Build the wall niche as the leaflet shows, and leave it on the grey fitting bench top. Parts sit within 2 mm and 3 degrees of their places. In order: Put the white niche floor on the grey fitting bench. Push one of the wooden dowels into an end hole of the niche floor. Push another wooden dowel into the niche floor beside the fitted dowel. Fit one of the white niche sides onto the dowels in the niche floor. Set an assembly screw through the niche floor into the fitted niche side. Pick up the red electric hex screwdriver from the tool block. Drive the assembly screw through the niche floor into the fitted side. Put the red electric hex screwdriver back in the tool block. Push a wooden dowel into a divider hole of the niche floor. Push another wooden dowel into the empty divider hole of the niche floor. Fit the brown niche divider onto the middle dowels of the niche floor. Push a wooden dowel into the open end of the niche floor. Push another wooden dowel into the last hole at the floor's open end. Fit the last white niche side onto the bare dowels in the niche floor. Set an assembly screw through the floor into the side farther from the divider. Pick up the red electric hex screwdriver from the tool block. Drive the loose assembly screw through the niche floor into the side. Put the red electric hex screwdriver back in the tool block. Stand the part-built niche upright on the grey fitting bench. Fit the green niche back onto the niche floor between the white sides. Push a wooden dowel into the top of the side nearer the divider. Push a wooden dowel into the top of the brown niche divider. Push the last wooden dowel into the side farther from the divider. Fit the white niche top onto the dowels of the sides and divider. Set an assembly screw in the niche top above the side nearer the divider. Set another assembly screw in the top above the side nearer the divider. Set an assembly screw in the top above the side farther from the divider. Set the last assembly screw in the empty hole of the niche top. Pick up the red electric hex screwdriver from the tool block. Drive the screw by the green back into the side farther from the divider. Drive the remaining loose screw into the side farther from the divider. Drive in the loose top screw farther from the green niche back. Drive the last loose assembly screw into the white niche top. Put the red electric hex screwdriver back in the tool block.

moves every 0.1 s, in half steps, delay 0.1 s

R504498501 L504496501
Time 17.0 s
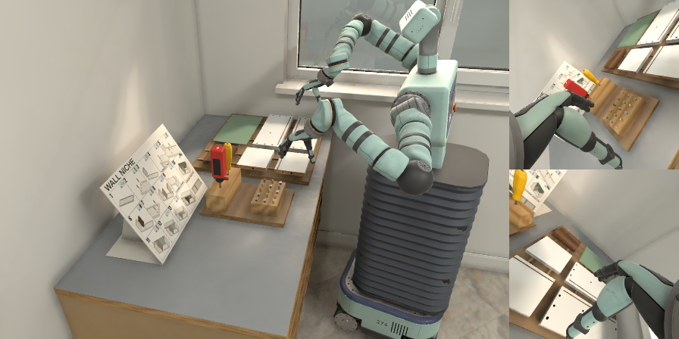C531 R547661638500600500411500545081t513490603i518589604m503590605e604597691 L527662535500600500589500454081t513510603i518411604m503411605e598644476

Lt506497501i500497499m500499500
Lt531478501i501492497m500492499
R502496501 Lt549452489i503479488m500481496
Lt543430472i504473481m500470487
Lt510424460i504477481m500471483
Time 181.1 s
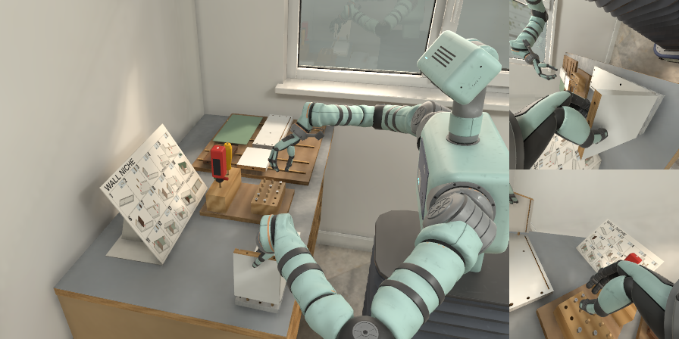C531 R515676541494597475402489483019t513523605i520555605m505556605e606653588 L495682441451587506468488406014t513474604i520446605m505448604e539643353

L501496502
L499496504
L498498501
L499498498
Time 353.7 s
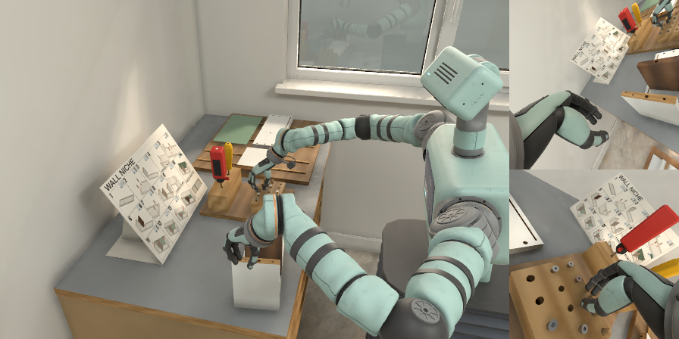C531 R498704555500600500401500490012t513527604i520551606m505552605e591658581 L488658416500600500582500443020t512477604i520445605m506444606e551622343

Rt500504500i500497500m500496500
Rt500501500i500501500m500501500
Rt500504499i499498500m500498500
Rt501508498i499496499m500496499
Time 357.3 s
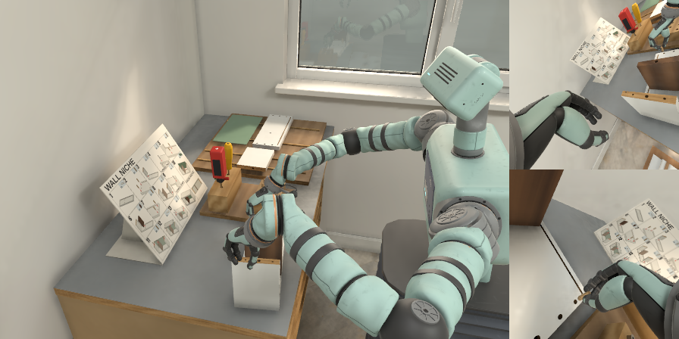C531 R495708517500600500401500484001t513532604i521547605m505545605e577665567 L488658416500600500582500443020t512477604i520445605m506444606e551622343

Rt501501500
R504502501499500502500m500501500
R505508503501500504500
R505510503503500505500
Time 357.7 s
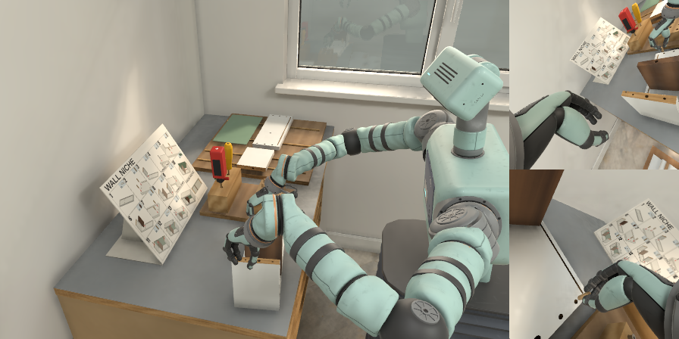C531 R496709517499600500401499484002t513531605i520546605m505546605e577666567 L488658416500600500582500443020t512477604i520445605m506444606e551622343

R505508503i500498500
R503508503
R499506502499500502500
R499504502
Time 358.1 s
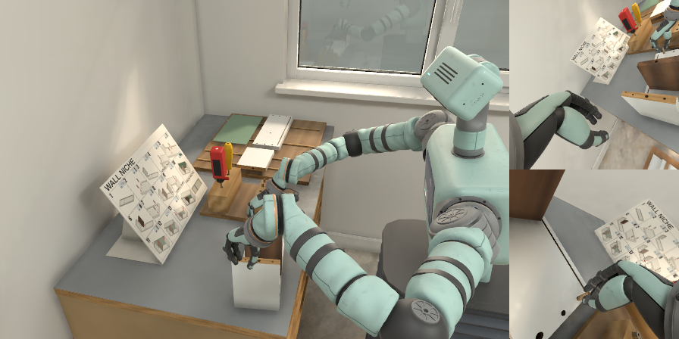C531 R496712517497600501401498484003t513531605i521546606m505546605e579667567 L488658416500600500582500443020t512477604i520445605m506444606e551622343

R502504501i499498499
R504504501
hold
hold
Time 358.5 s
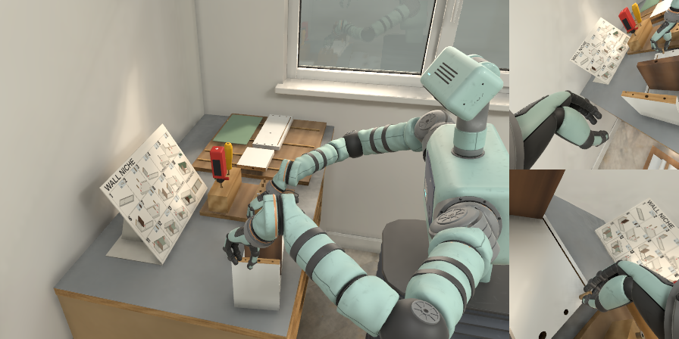C531 R496713517497600501401497484002t513531605i520546606m505546605e579668567 L488658416500600500582500443020t512477604i520445605m506444606e551622343

R502498501
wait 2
Rt500501500i500499500
hold
Rt500499500i500501500
Ri500501500m500502500
Rt500498500i500502500m500503500
Rt500497500i500503500m500504500
Rt500494500i500506500m500506500
Rt500494500i500507500m500506501
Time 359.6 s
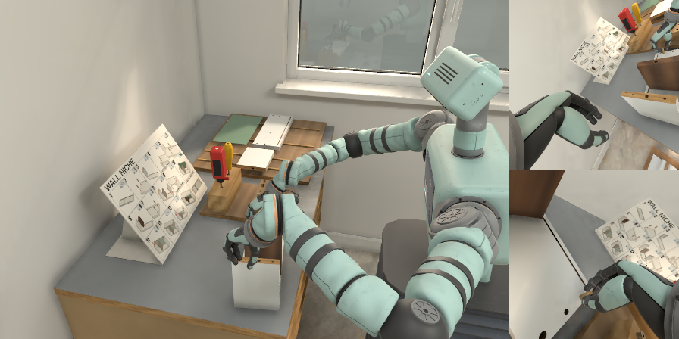C531 R496713517497600501401497484007t513529605i521549606m505549605e579668567 L488658416500600500582500443020t512477604i520445605m506444606e551622343

hold
hold
Ri499501500m500501500
hold
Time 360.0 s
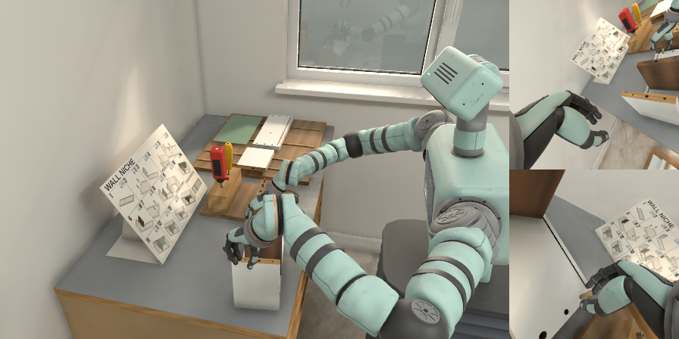C531 R496713517497600501401497484019t513524605i520556606m505555606e579668567 L488658416500600500582500443020t512477604i520445605m506444606e551622343

hold
Rm500501500
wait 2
R502496501
R502488501499500498500
R502480501
R502480501499500498500
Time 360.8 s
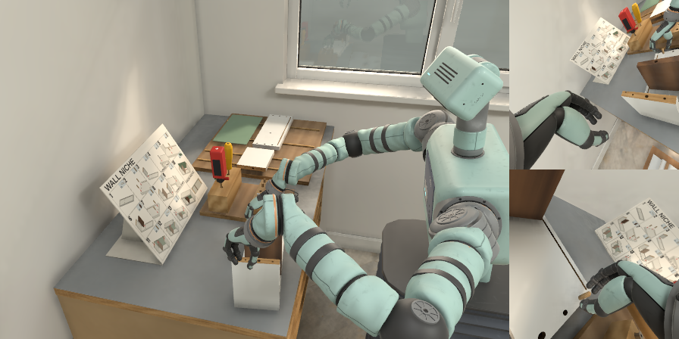C531 R496712517498600500401498484020t513524605i520556606m505556606e579668567 L488658416500600500582500443020t512477604i520445605m506444606e551622343

R499482502499500496500
R492486500
R484492498
R485500496
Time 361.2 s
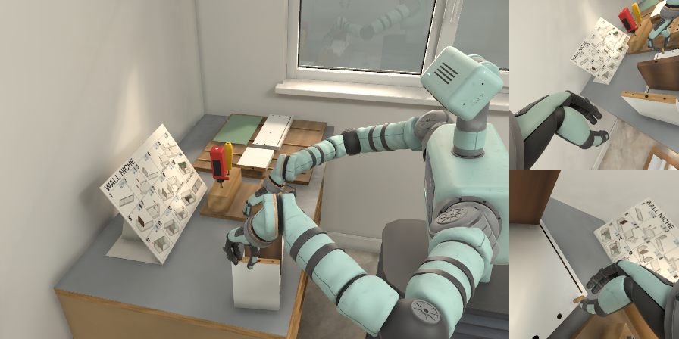C531 R494709517500600500401500484020t513524605i520556606m505556606e577665567 L488658416500600500582500443020t512477604i520445605m506444606e551622343

R486502496
R494506500
R500508500
R502512501
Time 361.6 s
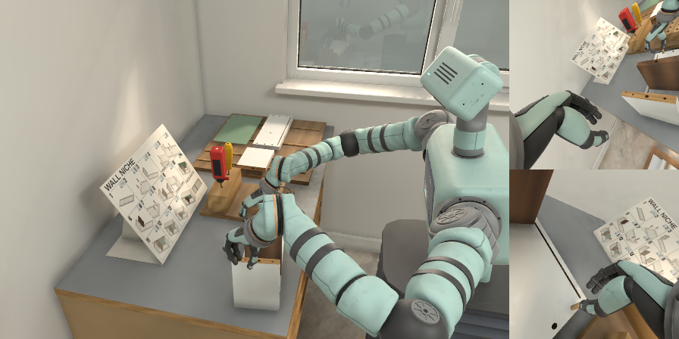C531 R491710517500600500401500484020t513523605i520556606m505556606e575666564 L488658416500600500582500443020t512477604i520445605m506444606e551622343

R502514501
R502516501
R501518502
R501520502t501500500
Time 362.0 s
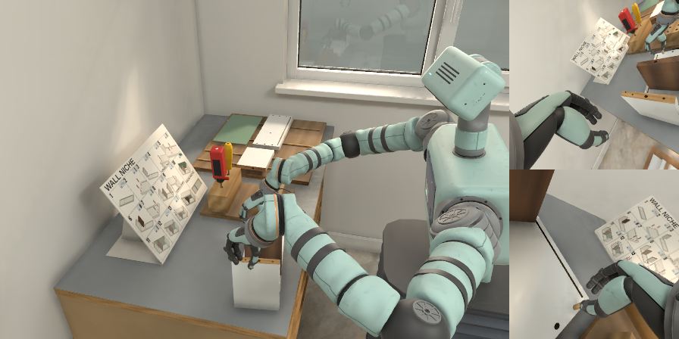C531 R492712516500600500401500484020t512523605i520556606m505556606e575666564 L488658416500600500582500443020t512477604i520445605m506444606e551622343

R501522502
hold
Rt502501500
hold
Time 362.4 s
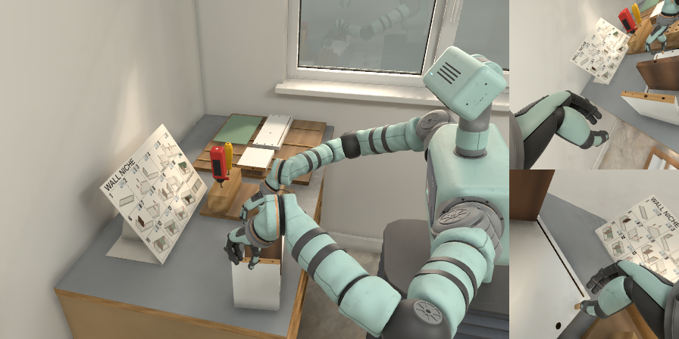C531 R492713516500600500401500484020t512523604i520556606m505556606e575667563 L488658416500600500582500443020t512477604i520445605m506444606e551622344

hold
R501496502
R501472502t503501501
R503438505
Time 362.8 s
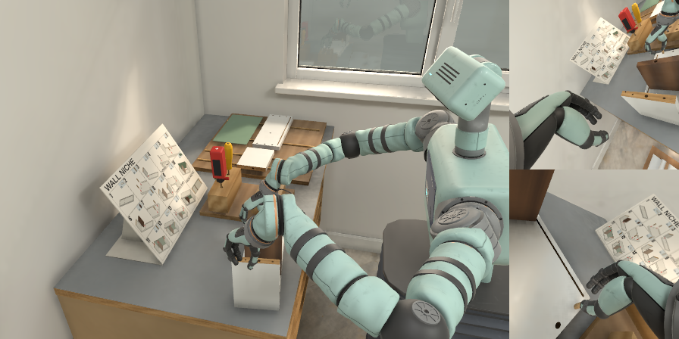C531 R491712516501600500401501484020t513523604i520556606m505556606e575667563 L488658416500600500582500443020t512477604i520445605m506444606e550623344

R512420511t500501500
R529438539499502502500t499500500
R543464571499504502500
R549486589500504500500
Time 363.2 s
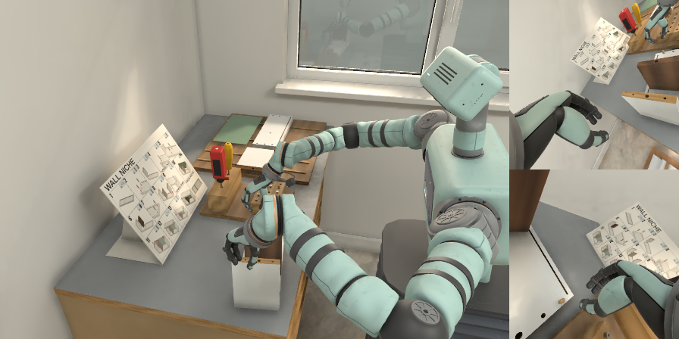C531 R495699523499600500401499485019t514524605i520556606m505556606e577661569 L488658416500600500582500443020t512477604i520445605m506444606e551622343

R549494596501504498500
R550496594501504498500
R551496590
R547494583500502500500
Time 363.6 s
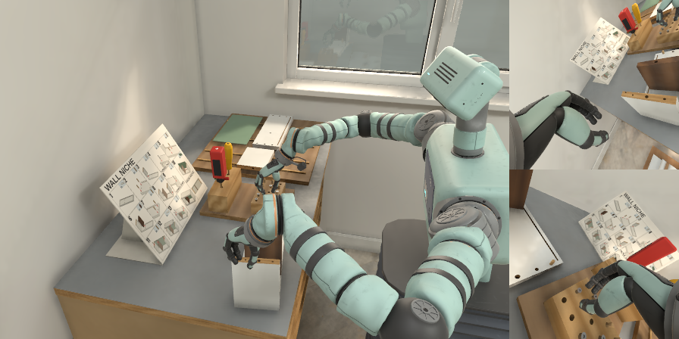C531 R506697544500600500401500488020t513524605i520556606m505556606e592656582 L488658416500600500582500443020t512477604i520445605m506444606e551622343

R541494571500504500500
R529496553
R520496534
R510498517
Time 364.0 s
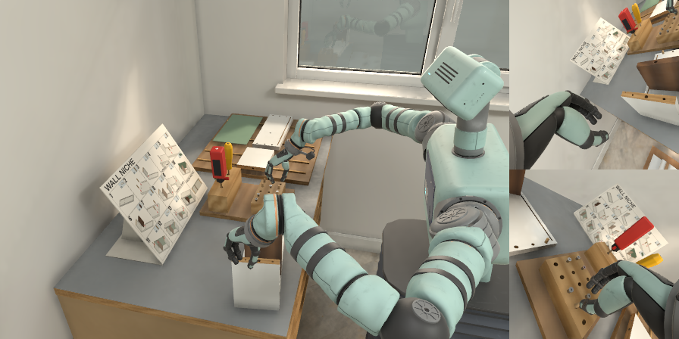C531 R513697558499600500401499490020t513524605i520556606m505556606e604651589 L488658416500600500582500443020t512477604i520445605m506444606e551622343

R503498503500502500500
hold
hold
hold
